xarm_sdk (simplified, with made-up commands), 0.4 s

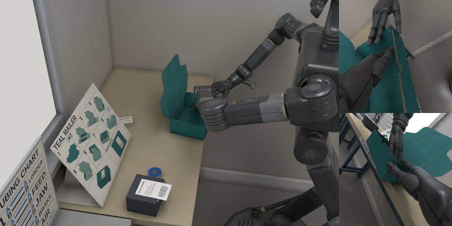R 399 -310 831, 37 31 -88, 53 70 47, 48, tips 69 87 87, 34 145 95, 6 156 99, -13 111 120, -32 102 103. L 422 -141 836, -2 12 -99, -23 97 12, 25, tips 55 -104 74, 27 -141 100, 2 -148 108, -18 -145 97, -40 -123 85. Base. Camera 173 1255 1901, 23 -78 -59, -96 -29 1
right.set_servo_cartesian([399.3, -310.4, 831.1, 151.6, 5.2, 140.2])
right.set_gripper_position(428)
right.move_thumb(69.4, 87.4, 86.9)
right.move_index(33.6, 145.0, 94.7)
right.move_middle(6.0, 156.5, 98.5)
right.move_ring(-13.4, 111.3, 119.9)
right.move_little(-32.3, 102.1, 103.4)
left.set_servo_cartesian([422.5, -141.1, 835.9, 173.1, 0.3, -166.7])
left.set_gripper_position(225)
left.move_thumb(55.2, -104.3, 74.1)
left.move_index(26.7, -141.4, 99.8)
left.move_middle(1.9, -148.0, 107.7)
left.move_ring(-17.9, -144.9, 97.1)
left.move_little(-40.0, -122.5, 84.9)
base.move(0.0, 0.0, 0.0)

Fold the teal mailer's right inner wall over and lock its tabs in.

right.set_servo_cartesian([398.1, -304.1, 828.9, 152.0, 5.5, 141.8])
right.set_gripper_position(411)
right.move_thumb(68.8, 87.8, 86.9)
right.move_index(35.1, 144.6, 95.0)
right.move_middle(5.5, 156.6, 97.8)
right.move_ring(-7.5, 124.2, 113.9)
right.move_little(-32.5, 102.9, 103.0)
left.set_servo_cartesian([419.7, -162.5, 838.2, 172.1, 0.0, -167.7])
left.set_gripper_position(287)
left.move_thumb(55.0, -104.2, 74.1)
left.move_index(26.7, -143.4, 96.7)
left.move_middle(7.3, -162.2, 89.5)
left.move_ring(-18.0, -144.5, 97.3)
left.move_little(-40.0, -122.6, 84.9)
